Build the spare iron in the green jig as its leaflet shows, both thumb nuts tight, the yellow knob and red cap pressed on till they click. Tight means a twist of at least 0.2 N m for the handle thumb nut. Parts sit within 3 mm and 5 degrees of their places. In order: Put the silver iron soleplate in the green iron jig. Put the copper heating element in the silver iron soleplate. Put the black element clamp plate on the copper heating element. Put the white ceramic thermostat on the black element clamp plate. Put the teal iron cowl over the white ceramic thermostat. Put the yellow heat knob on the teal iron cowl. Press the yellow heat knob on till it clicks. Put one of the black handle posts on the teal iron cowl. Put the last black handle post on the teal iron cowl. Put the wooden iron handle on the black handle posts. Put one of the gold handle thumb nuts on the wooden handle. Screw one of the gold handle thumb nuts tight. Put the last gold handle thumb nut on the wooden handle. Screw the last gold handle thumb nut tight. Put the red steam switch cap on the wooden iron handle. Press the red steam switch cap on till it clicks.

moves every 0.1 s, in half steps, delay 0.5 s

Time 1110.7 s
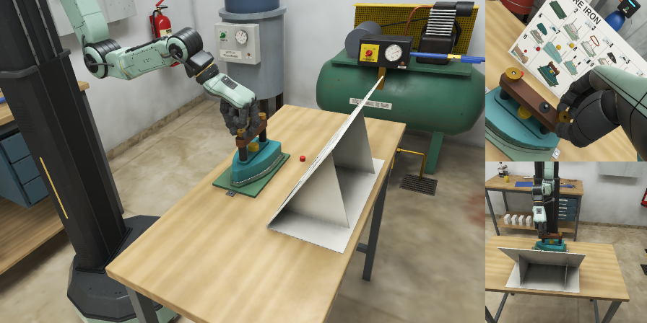C532 R491610468499600501592501460016t518538648i531573650m508573649r487552568e390569519

R503498500499566502500
R504498501500570500500t505525491i497487496m500492497
R503498500500576500500
R503498500499578502500t504516495i498491497m500495498
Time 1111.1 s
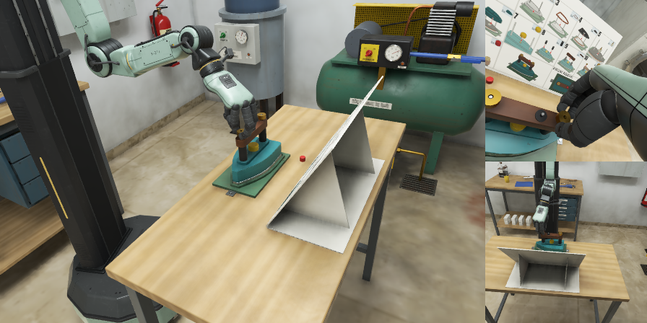C532 R491610468500600500564500423016t518538648i531573650m508573648r487552568e390570522

R503498500499580502500t501504499i500498499m500499499
R503498500499564502500t500499500i501500500m500501500
R501498498499514502500i501500500
R501498498502466501500t501500500i500501500m500501500
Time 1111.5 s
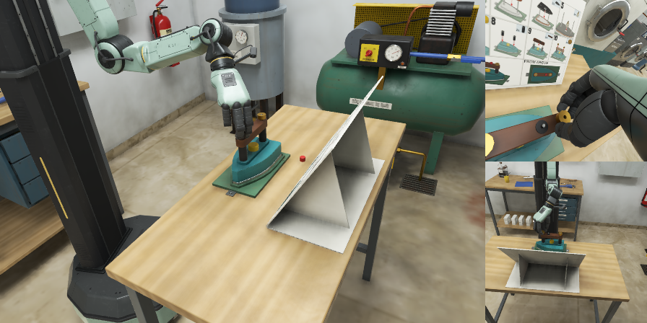C532 R491610468501600501525501403016t518538648i531573650m508573648r487552568e398568522

R500498500502438501500t501500500i500501500
R498498499500426500500t500497500i500504500m500503500
R498500499498426499500m500503500
R500500500498428499500
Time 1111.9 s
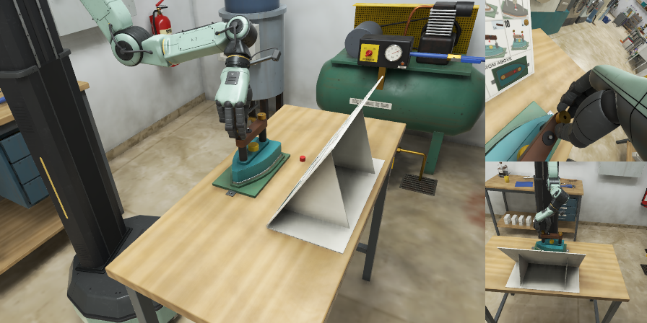C532 R491610468501600500470500405019t518536648i531574650m508575649r487552568e413562520

R500500500500430497500r500498505
R500500500501434498500t501500500i499501500m500501501r500497508
R498500499501438498500r500497508
R498500499500440497500r500499506
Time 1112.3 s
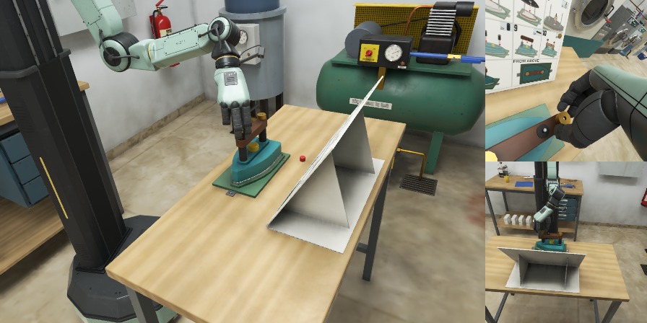C532 R491610468499600500517501401023t519535648i531577650m508577649r487552568e403566522

R500500500500440497500r500499504
R500500500500440500500r500500503
R498500499500440500500
R498500499503440500500r500500501
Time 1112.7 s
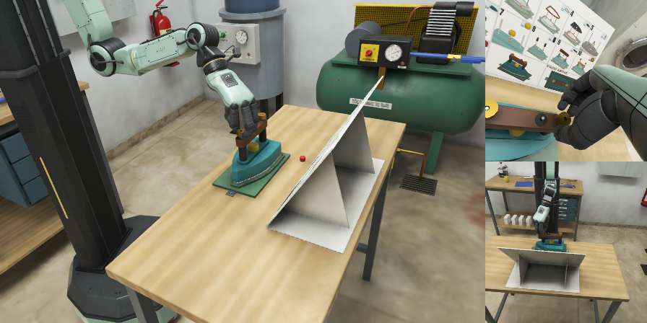C532 R491610468499600500564501423027t519533648i531579650m508579649r487549574e392569522

R500502500503440500500
R501500498500436500500
R501500498500434500500
R500500500502430501500
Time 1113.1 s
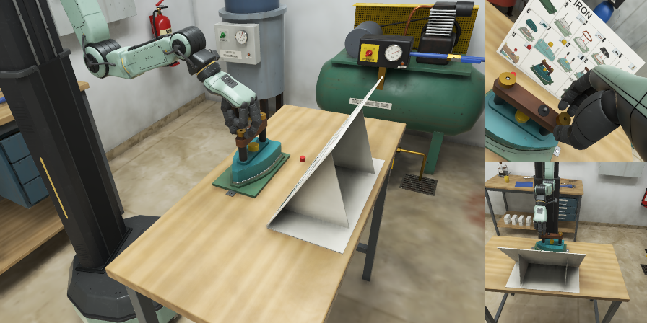C532 R491610468500600499592500460027t519533648i531579650m508579650r487548579e389570520

R498500499502426501500
R500500497502420501500
R500500500502416501500
R500498500502416501500
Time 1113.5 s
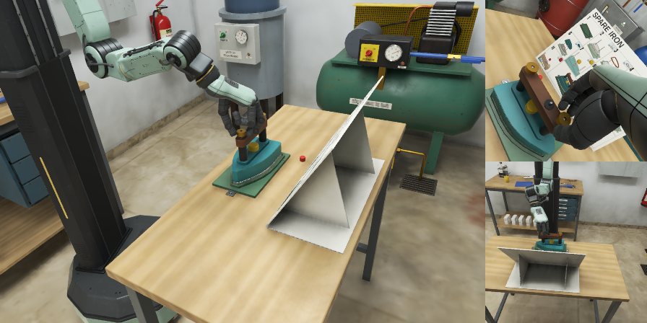C532 R491610468500600499600500507027t519533648i531579650m508579650r487548579e393568514

R500498500502416504500
R500498500500414503500t500501500i500498500m500499500
R500498500500416503500t500504500i500495500m500495500
R500498500500420503500
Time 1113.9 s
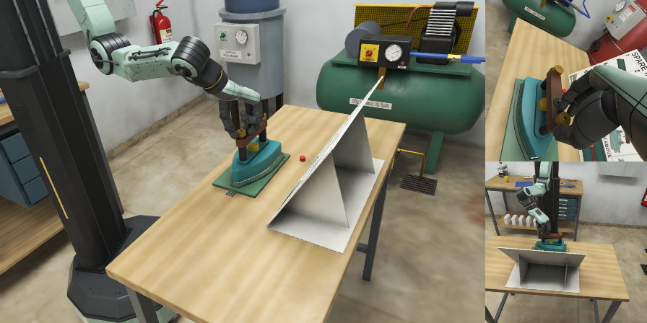C532 R491610468501600499579500561027t519533648i531579650m508579650r487548579e403562503

R499496502500446503500t500504500i500495500m500495500
Rt500501500i500499500m500501500
R499498502t501508498i499496499m500497499r500500499
Rt502519494i499491497m500493497r500500497
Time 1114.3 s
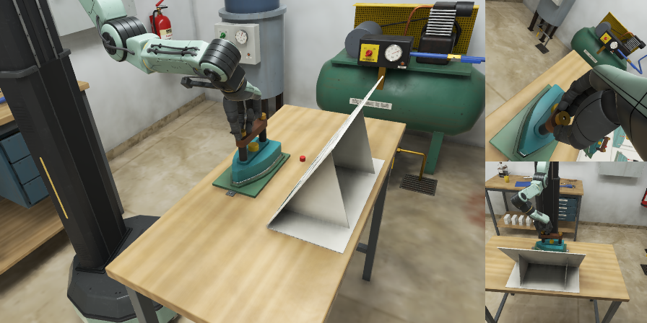C532 R491610468501600499534500594027t519533648i531579650m508579650r487548579e419550492

Rt503528490i498487495m499488495r500500496
R500500500500520500500
R499500502500544500500i498487496m499490496r500500497
R500500503500566500500r500500497
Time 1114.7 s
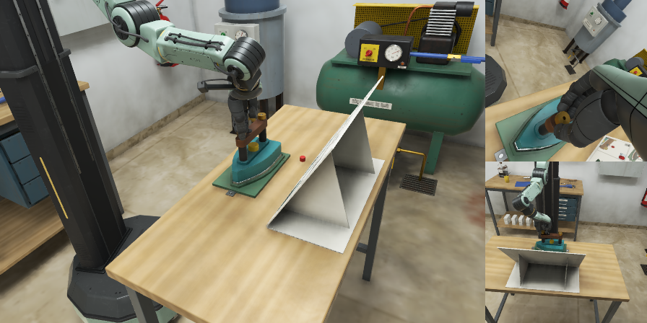C532 R491610468501600500495500600020t519535649i531575650m508574650r487548579e429540488

R500500503500578500500r500500497
R500500503500584500500r500501497
R500500503500586500500t503522493i498489497m500492497r500501497
R500500503500586497500t503520494i498490497m500493498r500501497
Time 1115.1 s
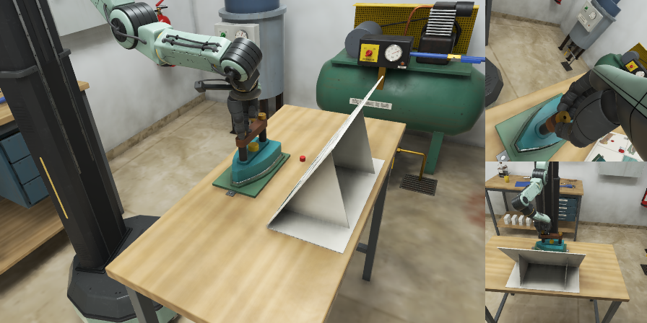C532 R491610467500600500506500600014t519539648i531573649m507571648r487548576e428542488

R500500503500584497500t502518494i498492497m500495498r500501497
R500500503500582500500t502516495i498493497m500496498
R502500501500578500500t502513496i499495498m500497498r500501498
R502500501498572499500t503512497r499502499
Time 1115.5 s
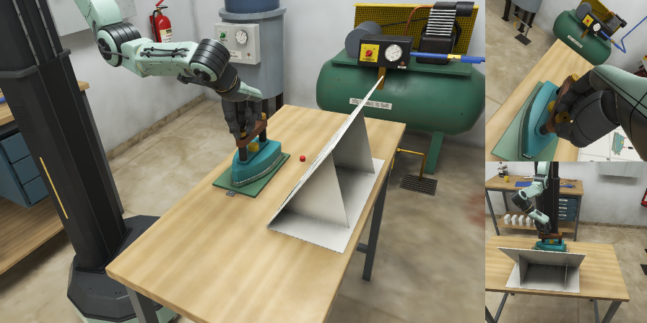C532 R491610467499600500560500580014t519538648i531572650m507571648r487549572e414554494

R502500501498568499500t503516495i499493497m500495498
R502500501498566499500t503520494i498491497m500493498
R502500501498564499500t503521493i498490497m500493497
R502500501497562500500t504523492i498489496m500492496
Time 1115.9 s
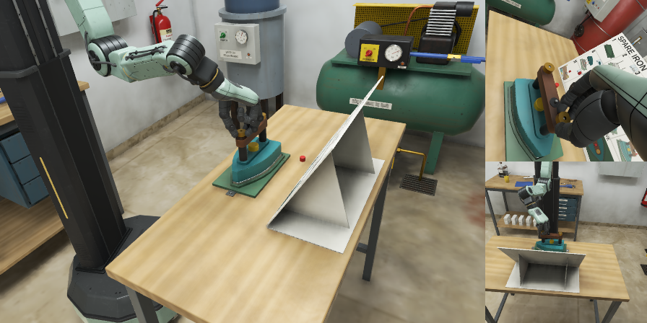C532 R491610468499600501596500529015t519538648i531573650m507572649r487550568e400564506

R502500501497560500500i498489496
R502500501500560500500t504522493m500492497
R502500501500560500500
R502500501499560502500
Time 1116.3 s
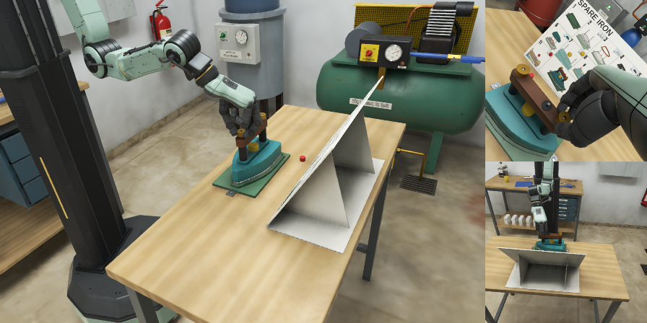C532 R491610468500600501599500483015t519538648i531573649m507572649r486552568e391569516

R503500500499562502500
R503500500499566502500
R503498500499568502500t503520494i498490497
R503500500499572502500
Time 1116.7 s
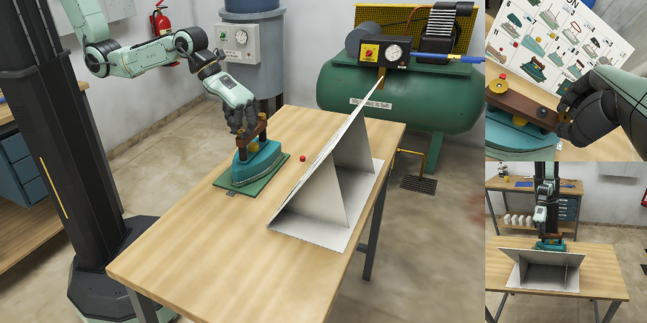C532 R491610468501600501577500436014t519539648i531573649m508572649r486552568e389570521

R503500500499574502500t503518494i498491497m500493497
R503500500499578502500t501509498i499496499m500497499
R503500500500580503500t500500499i500500499m500501500
R501498498500546503500t500499500i500501500
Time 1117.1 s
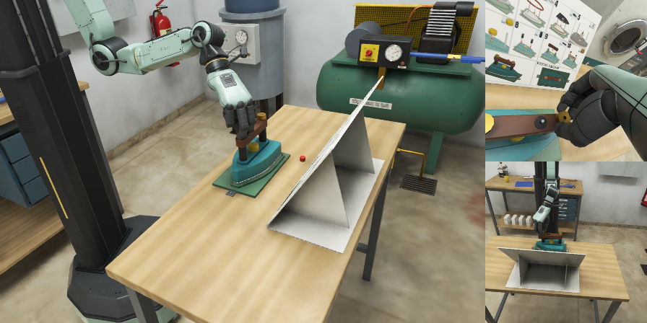C532 R491610468501600501538500408014t519539648i531573649m508572649r486552568e394569522

R501498498499492502500
R500498500500452500500t501500500i500501500m500501500
R499500502500432500500t501500500i500502500m500501500
R500500500500424500500t500497500i500504500m500504500
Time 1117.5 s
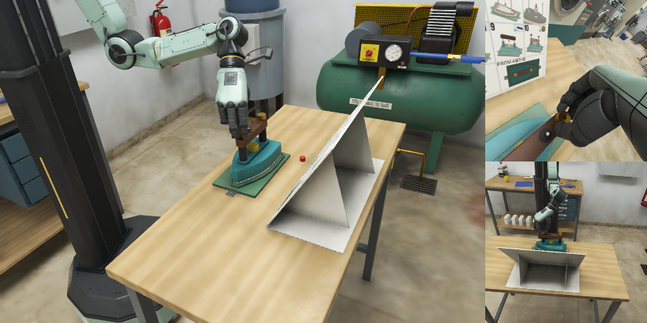C532 R491610468501600500482500402015t519538648i531573650m508572649r486552568e407564521

R500500500500426500500t500496500
R500500500498428499500m500503499
R500502500498432499500t500499500i500501500m500502500r500498504
R498500499501436498500i500501500r500499506
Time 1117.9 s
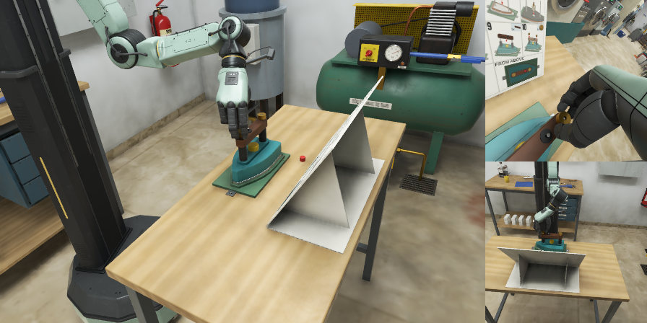C532 R491610468500600500486500401019t519536648i531574650m508574649r486552568e409564521

R498500499501438498500r500499506
R498500499501440498500r501499506
R500502500500442500500m501501501r501499505
R500502500500440500500r501498505
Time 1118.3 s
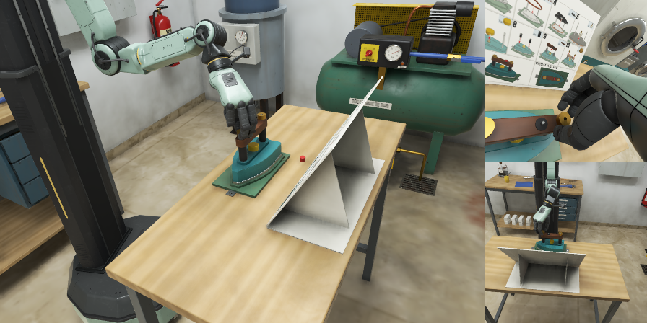C532 R491610468499600500548500412026t519532648i531578650m508578649r486552568e395568522

R498502499501440498500r500499503
R498500499503440500500
R500500500502438501500
R500502500502436501500
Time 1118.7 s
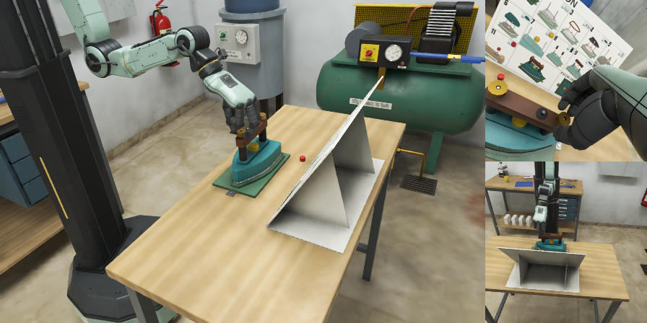C532 R491610468500600500583500444027t519533648i531579650m508579649r486550575e390570521

R500500500502432501500
R500500500502428501500
R500500500502424501500
R500500497502420501500
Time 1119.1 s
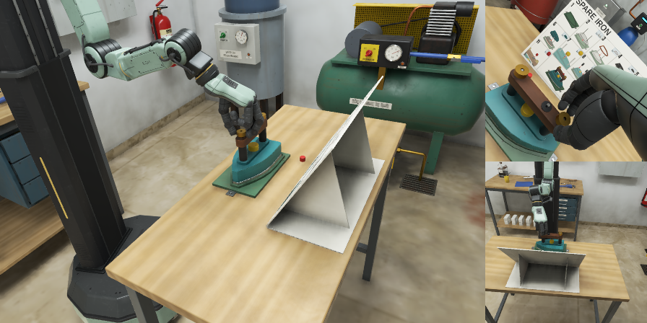C532 R491610468500600499599500487028t519533648i531579650m509580650r487549579e391569517

R500500497502416501500
R500500500502414501500
R500498500500414503500
R499498502500414503500t500503500i500498500m500496500
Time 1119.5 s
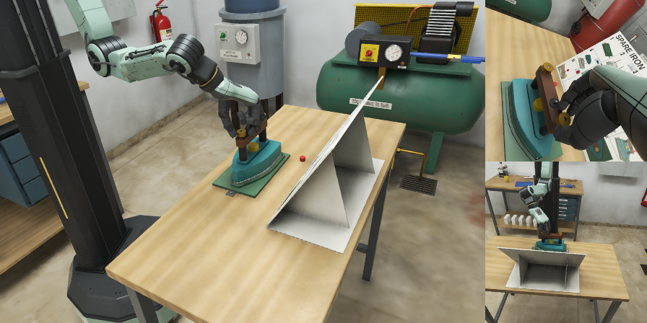C532 R491610468500600499595500532028t519533648i531579650m509580650r487549579e398565508

R499498502500416503500t500504500i500496500m500495500
R499498502502428504500t500504500m500494500
R499496502500460503500t500504500i500496500
Rt500503499i499500500m499498499
